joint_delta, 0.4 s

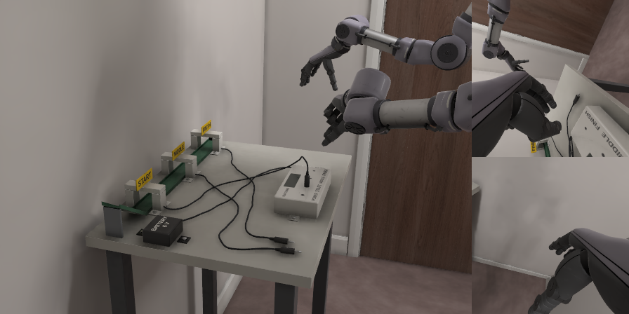R joints 17 -8 85 -8 -65 1, 583 -215 133, 0 0 -100, 100 0 0, 96, tips 15 -12 123, 26 105 124, 5 106 125, -16 106 122, -40 102 103. L joints -32 34 110 -106 35 72, 325 233 127, 60 7 -80, -18 98 -5, 23, tips 15 -28 124, 22 -66 125, 5 -66 125, -11 -40 66, -27 -37 59. Torso joints 636. Base. Camera -185 1342 556, 54 -76 -37, -81 -58 0

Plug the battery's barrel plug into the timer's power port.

R501501500501500500500 L744371385319881757499t500500500i500500500m500499501r500500500l500500500
